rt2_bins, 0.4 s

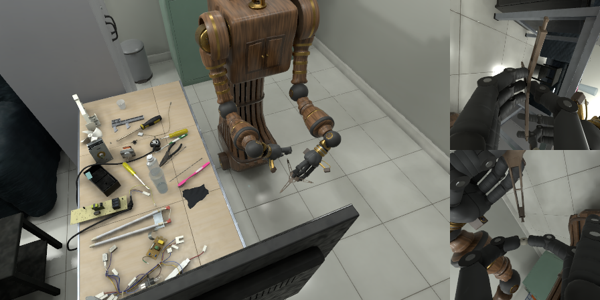R 503 -25 691, -11 76 -64, -37 -63 -68, 9, tips 0 -16 129, 23 93 137, 0 11 130, -23 90 139. L 609 -16 653, 20 -80 -57, 15 -55 82, 1, tips 0 13 144, 23 -4 144, 0 -6 146, -23 -4 145. Camera 1172 -513 1731, -60 17 -78, 33 94 -4

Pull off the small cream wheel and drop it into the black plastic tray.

0 147 99 153 118 101 140 255 128 128 128 128 128 128 128 128 128 128 128 128 128 128 128 128 128 128 255 128 128 128 128 128 128 128 128 128 128 128 128
